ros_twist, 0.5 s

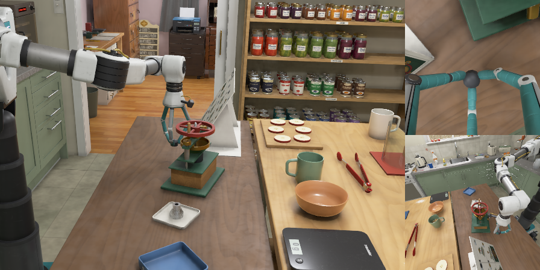R 588 120 74, -1 0 -100, -96 -27 1, 22, tips 0 -19 198, 15 8 199, -14 7 198. Base. Camera 564 -1395 700, 8 93 -37, 100 -8 3

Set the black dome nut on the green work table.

twist: {linear: {x: 0.000, y: 0.000, z: -0.049}, angular: {x: 0.00, y: 0.00, z: 0.00}}
gripper: {position: 0.007}
thumb: {thumb_x: 0.000, thumb_y: 0.000, thumb_z: 0.000}
index: {index_x: 0.000, index_y: 0.000, index_z: 0.000}
middle: {middle_x: 0.000, middle_y: 0.000, middle_z: 0.000}
cmd_vel: {linear: {x: 0.000, y: 0.000}, angular: {z: 0.000}}
